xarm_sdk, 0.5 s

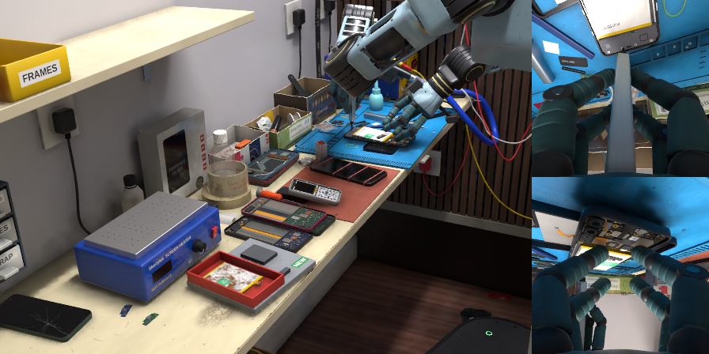R 378 -22 44, 54 47 -70, -66 75 -1, 20, tips 19 -18 131, 19 18 131, -19 18 131, -19 -18 131. L 515 -12 81, 20 -4 -98, 7 100 -3, 7, tips 18 13 131, 19 -10 131, -19 -4 129, -19 6 130. Base. Camera -528 1255 645, 66 -62 -42, -70 -71 -5
right.set_servo_cartesian([378.4, -22.4, 43.9, -178.9, 45.6, -137.9])
right.set_gripper_position(153)
right.move_thumb(18.6, -18.4, 130.8)
right.move_index(18.6, 17.9, 130.6)
right.move_middle(-18.6, 17.5, 130.9)
right.move_ring(-18.6, -18.1, 131.0)
left.set_servo_cartesian([514.5, -11.7, 80.9, -178.2, 11.5, 176.6])
left.set_gripper_position(52)
left.move_thumb(17.9, 13.0, 130.8)
left.move_index(18.6, -10.1, 131.0)
left.move_middle(-18.6, -3.5, 128.9)
left.move_ring(-18.6, 5.5, 130.0)
base.move(0.0, 0.0, 0.0)

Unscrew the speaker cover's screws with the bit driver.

right.set_servo_cartesian([379.3, -23.6, 32.8, -180.0, 45.0, -138.8])
right.set_gripper_position(193)
right.move_thumb(21.6, -21.4, 132.8)
right.move_index(18.6, 19.9, 131.6)
right.move_middle(-18.6, 17.7, 131.0)
right.move_ring(-18.6, -18.3, 131.1)
left.set_servo_cartesian([510.9, -22.4, 85.5, -178.3, 11.5, 142.4])
left.set_gripper_position(0)
left.move_thumb(18.4, -2.8, 123.7)
left.move_index(17.6, 15.0, 117.0)
left.move_middle(-18.6, 14.9, 117.8)
left.move_ring(-18.6, -14.9, 118.3)
base.move(-0.1, -0.1, 0.0)
